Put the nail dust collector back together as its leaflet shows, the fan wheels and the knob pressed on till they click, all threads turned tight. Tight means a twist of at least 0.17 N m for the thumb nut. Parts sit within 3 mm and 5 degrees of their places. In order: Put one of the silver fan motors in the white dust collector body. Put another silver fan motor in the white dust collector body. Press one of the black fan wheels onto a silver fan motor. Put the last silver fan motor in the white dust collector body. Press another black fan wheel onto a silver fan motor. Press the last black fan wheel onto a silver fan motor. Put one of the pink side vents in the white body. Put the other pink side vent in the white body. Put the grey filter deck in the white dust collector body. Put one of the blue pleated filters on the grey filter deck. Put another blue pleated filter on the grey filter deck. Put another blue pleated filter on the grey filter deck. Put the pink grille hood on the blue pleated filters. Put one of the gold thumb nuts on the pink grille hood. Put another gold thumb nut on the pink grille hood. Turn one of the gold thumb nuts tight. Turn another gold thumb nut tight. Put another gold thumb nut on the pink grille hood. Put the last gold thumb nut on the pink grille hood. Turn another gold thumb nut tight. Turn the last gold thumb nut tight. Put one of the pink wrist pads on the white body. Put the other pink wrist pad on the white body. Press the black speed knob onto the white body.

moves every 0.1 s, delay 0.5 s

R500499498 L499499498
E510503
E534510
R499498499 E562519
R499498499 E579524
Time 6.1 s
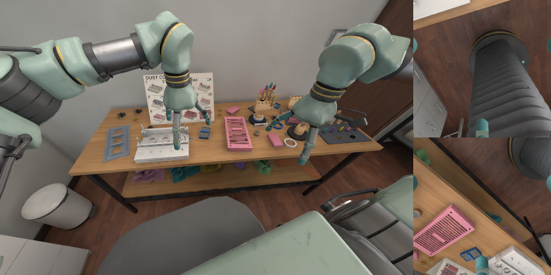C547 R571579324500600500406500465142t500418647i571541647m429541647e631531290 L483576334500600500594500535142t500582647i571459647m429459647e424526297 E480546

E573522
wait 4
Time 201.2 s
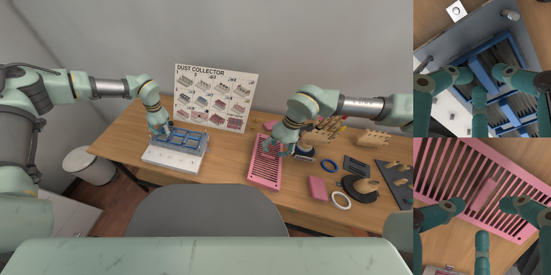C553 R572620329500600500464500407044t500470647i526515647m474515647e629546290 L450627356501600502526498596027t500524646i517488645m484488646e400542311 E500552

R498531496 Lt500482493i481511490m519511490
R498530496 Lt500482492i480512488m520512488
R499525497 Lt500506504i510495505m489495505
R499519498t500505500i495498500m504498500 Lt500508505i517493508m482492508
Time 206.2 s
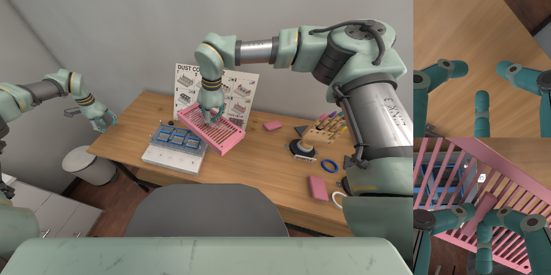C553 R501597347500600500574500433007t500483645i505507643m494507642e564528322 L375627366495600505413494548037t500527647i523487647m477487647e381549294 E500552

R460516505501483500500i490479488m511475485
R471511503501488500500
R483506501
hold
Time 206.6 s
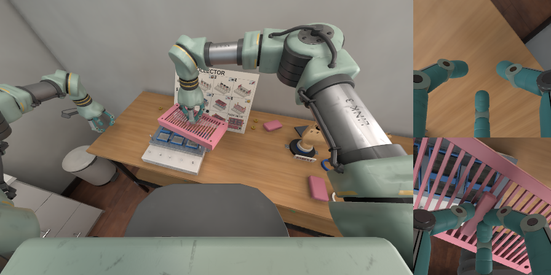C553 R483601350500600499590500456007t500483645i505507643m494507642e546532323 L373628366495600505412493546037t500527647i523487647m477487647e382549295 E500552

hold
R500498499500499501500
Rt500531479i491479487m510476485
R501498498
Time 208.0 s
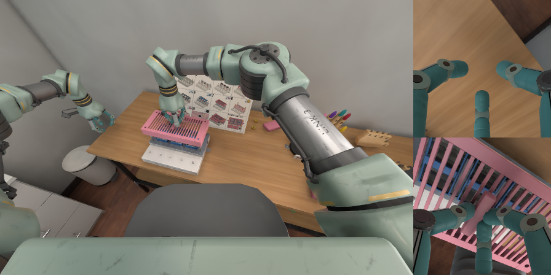C553 R469607352500600500597500474007t500483645i506506643m494506643e532537321 L373628366495600505411494546037t500527647i523487647m477487647e382549295 E500552

R505501499
R504503499
R503505499
R502507499
R502508498
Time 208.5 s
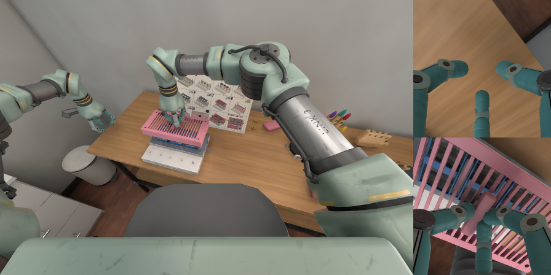C553 R470607352499600500597500474007t500483645i506506643m494506643e533537321 L374628366495600505411494546037t500527647i523487647m477487647e382549295 E500552

R501509498
R501510498
R501511498
R501513499
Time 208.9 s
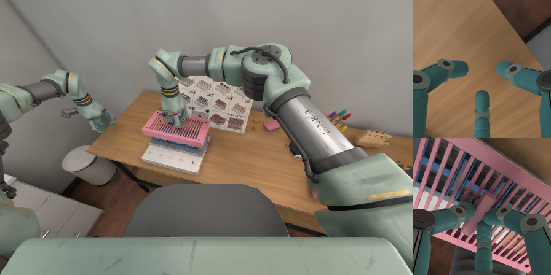C553 R470609352499600500597501474007t500483645i506506643m494506643e534538321 L373628366495600505411494546037t500527647i523487647m477487647e382549295 E500552

R502514499
R502514499
R502513498
R501511498
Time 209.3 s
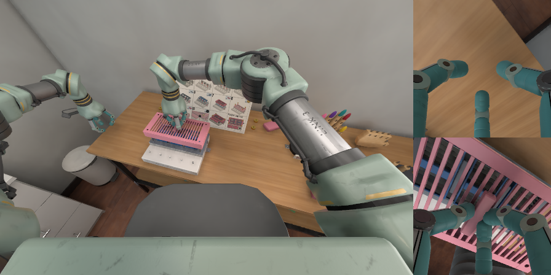C553 R470612352499600500597501474007t500483645i506506643m494506643e534540322 L373628366495600505411494546037t500527647i523487647m477487647e382549295 E500552

R501510498t500532478m509477487
R501510498
R501510499
R501510499
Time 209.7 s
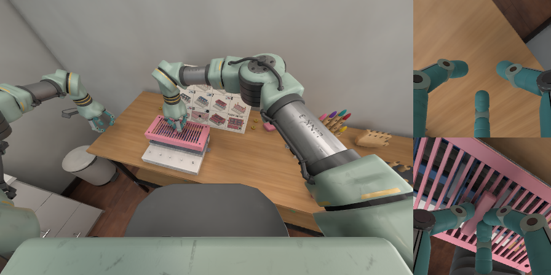C553 R470617352499600500597501474007t500483645i506506643m494506643e533543322 L373628366495600505411494546037t500527647i523487647m477487647e382549295 E500552

R501510499
hold
R502504498
R502502498
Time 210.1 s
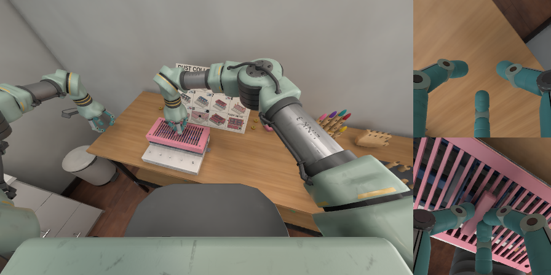C553 R470620352499600500597501474007t500483645i506506643m494506643e533545322 L373628366495600505411494546037t500527647i523487647m477487647e382549295 E500552

hold
hold
R501500498t500517491i495489495m506488494
R501499498t500499500i499500500m501500500
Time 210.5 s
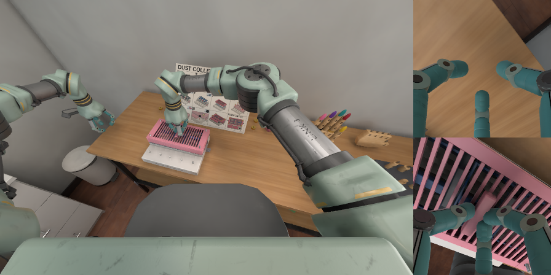C553 R470623352499600500597501474007t500483645i506506643m494506643e533547322 L373627366495600505411493546037t500527647i523487647m477487647e382549295 E500552

R501498498t500499500i501501500m499501500
Rt500498500i502501500m498501500
Rt500498500i503501500m497501500
Rt500494500i510504501m490504501
Rt500493500i513505502m487505502
Rt500496500i511504502m489504502
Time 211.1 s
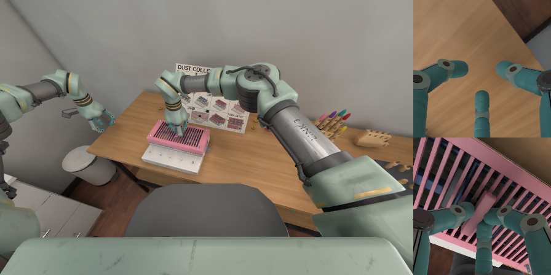C553 R470623352499600500597501474010t500480646i507508644m493508643e533547322 L373628366495600505411494546037t500527647i523487647m477487647e382549295 E500552

Rt500499501i507502502m494502502
hold
R503499499t500501500i500499500m500499500
Rt500508497i491494496m509494496
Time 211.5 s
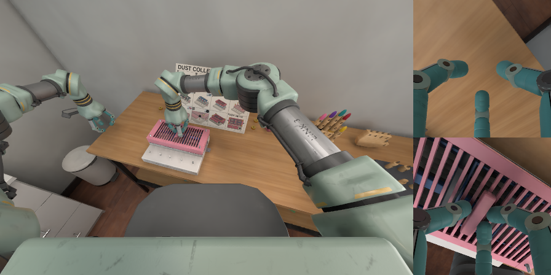C553 R470623352499600500597501474025t500475646i515511644m485511644e533547322 L373628366495600505411494546037t500527647i523487647m477487647e382549295 E500552

Rt500513495i484490493m515490493
Rt500498501i503502502m497502502
Ri509505504
Rt500492503i513506505m488506505
Rt500497501i507503502m495503502
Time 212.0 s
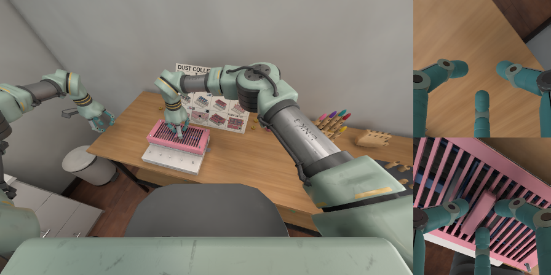C553 R470622352499600500597501474032t500475646i520512646m479512646e533547322 L373628366495600505411494546037t500527647i523487647m477487647e382549295 E500552

Ri505503501m496502501
R502495499
R502487498t500501500
R507478498500502500500t500500499i503502501m497501501
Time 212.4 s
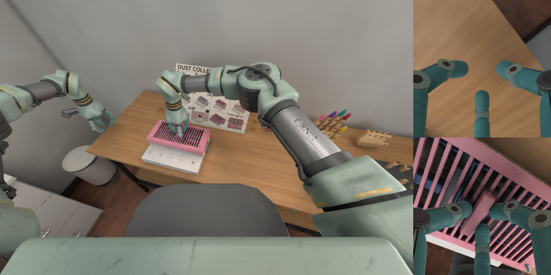C553 R471623352499600500597501474029t500476646i518511646m481511646e533547322 L374628366495600505411494546037t500527647i523487647m477487647e382549295 E500552

R514471498500505501500i500500499m499500500
R529473497500508500500t500499500i499499500m501500500
R545480496500512500500
R561487496500515500500
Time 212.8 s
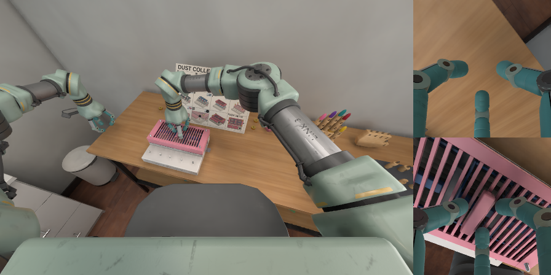C553 R471622352499600500597501474037t500474647i523513647m477513647e534546322 L373628366495600505411494546037t500527647i523487647m477487647e382549295 E500552

R572493496500517500500
R578494496500519500500
R581496495499520500500
R582496494499522500500
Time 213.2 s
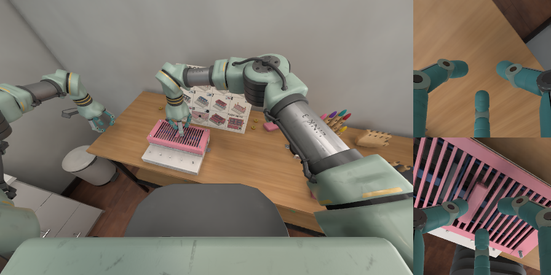C553 R475615352499600500595501469038t500474646i524514647m476514647e541540323 L374628366495600505411494546037t500527647i523487647m477487647e382549295 E500552

R582496494499522500500
R582496494500523499500
R582496495500523499500
R582496495500523499500
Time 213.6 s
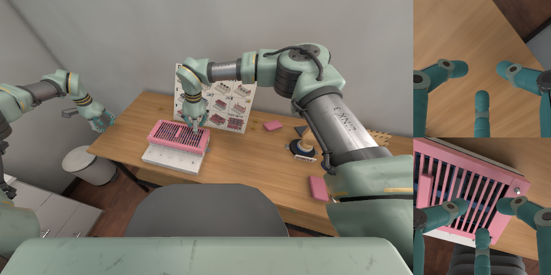C553 R495613352499600500589501453037t500473647i523513647m477514647e562537324 L373628366495600505411494546037t500527647i523487647m477487647e381549295 E500552

R582496495499524500500
R582496495499524500500
R582496495499524500500
R581498498500523499500
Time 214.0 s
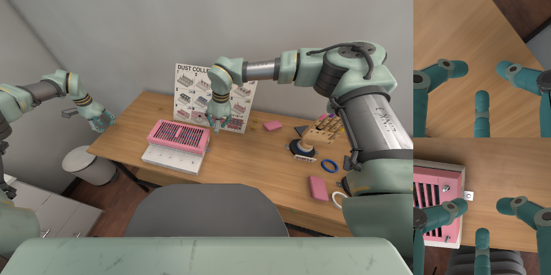C553 R519612351499600500576501435037t500473647i523513647m477514647e584536320 L373628366495600505411494546037t500527647i523487647m477487647e381549295 E500552

R577501503500521499500
R567507514500520499500
R552515528500519499500
R534524542500518499500
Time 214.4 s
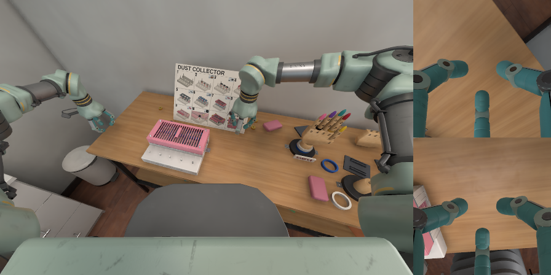C553 R543611350499600500558501418037t500473647i523513647m477514647e604535311 L373628366495600505411494546037t500527647i523487647m477487647e381549295 E500552

R515531554500518499500
R501533558500517500500
R492532556500516500500
R490527547501513500500
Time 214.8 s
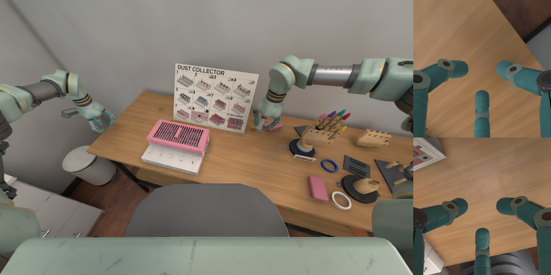C553 R565612352499600500538500408037t500473647i523513647m477514647e615537304 L373627366495600505411493546037t500527647i523487647m477487647e381549295 E500552

R491520535501510500500
R493513523
hold
hold
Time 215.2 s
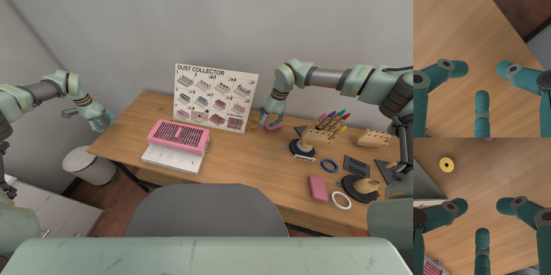C553 R570621367500600499520499402037t500473647i523513647m477514647e606545311 L373628366495600505411493546037t500527647i523487647m477487647e381549295 E500552

hold
hold
hold
R501505499
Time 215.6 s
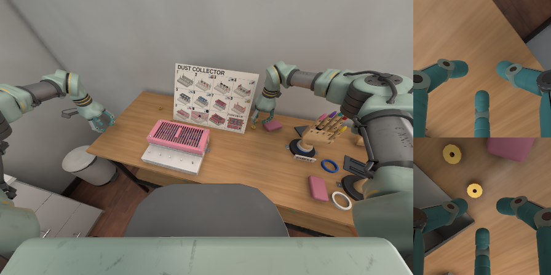C553 R568627378500600499510499401037t500473647i523513647m477514647e596550316 L373628366495600505411493546037t500527647i523487647m477487647e381549294 E500552

R501512500
R501522500
R501529500
R501531500
R501531500
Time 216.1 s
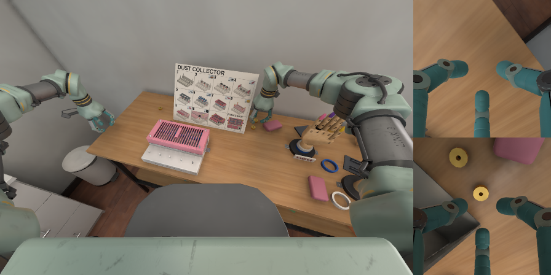C553 R567628380500600500510500400037t500473647i523513647m477514647e596550317 L373628366495600505411493546037t500527647i523487647m477487647e381549295 E500552

R501525500
R501519499t500505500i495498500m504497500 L501498498
R501511498t500511500i495497500m505496500
R501506498t500505500i495497500m505496500
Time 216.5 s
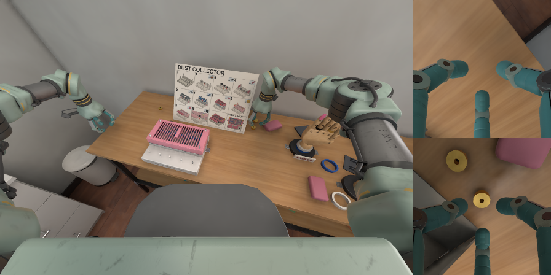C553 R567635380500600499510500400037t500473647i523513647m477514647e594555317 L373628366495600505411494546037t500527647i523487647m477487647e381549295 E500552

Rt500506500i495497500m506497500
Rt500501499i497498499m503499499
Rt500505498i495497497m506497497
Rt500508497i491495495m509494495
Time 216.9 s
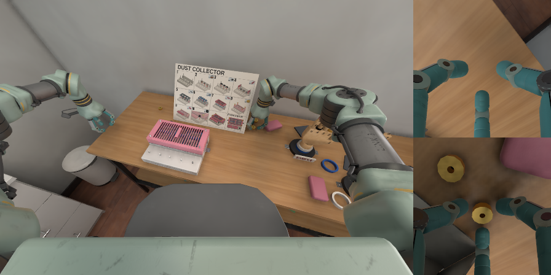C553 R567642380500600500510500400030t500478647i520512647m480512647e592560318 L373628366495600505411494546037t500527647i523487647m477487647e381549294 E500552

Rt500510496i489494494m511493494
Ri490495495
R501497498m511493494 L501497498
R501490498500498499500i491495496 L501493495
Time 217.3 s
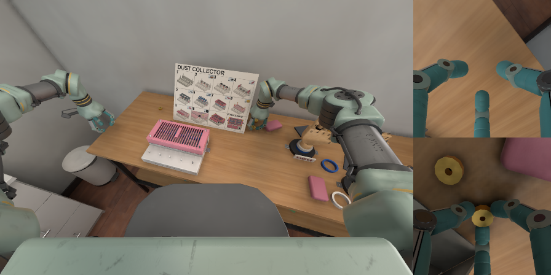C553 R567643380500600500510500400021t500482646i516509646m484510647e592560318 L373628366495600505411493546037t500527647i523487647m477487647e381549294 E500552

R501481497500495499500 L501486491
R502469490500487500500 L500477484
R505459480501478500500 L500468479
R508454466500468500500 L500460473
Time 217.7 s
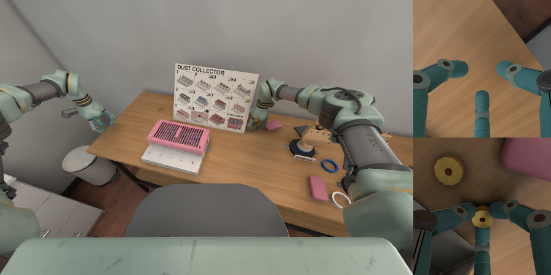C553 R567643380500600500510500400019t500484646i515509645m484510646e592560318 L373628366495600505411494546037t500527647i523487647m477487647e381549294 E500552

R511452454500460500500 L500455470e483473473
R512453447499455500500 L500456470
R510455444499452500500t500510496i489495495m512491494 L500460474
R503459444499451500500t500511495i487494494m513490493 L500469479
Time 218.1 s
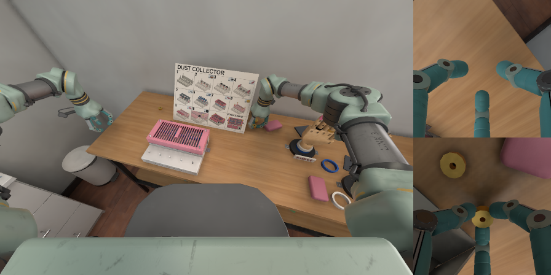C553 R568637378500600500519500402019t500484646i515509646m484509646e596555316 L373623363495600505411493546037t500527647i523487647m477487647e378546290 E500552

R493463444499451500500t500512494i486493493m515489491 L500477485
R479471447499451500500 L500486490
R466479451499451500500m516490491
R454488458499451500500 L500496497500501500500
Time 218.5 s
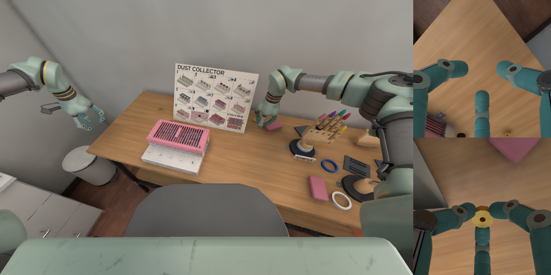C553 R571623365501600500558500419018t500484646i515509646m484509646e609544309 L372610355495600505411493546037t500527647i523487647m477487647e372538282 E500552

R445496464499451500500t500510495i490494495m514491492
R438501469499451500500t500508496i492495496m512493494
R436505472499453500500
R438506475499458501500 L501498499
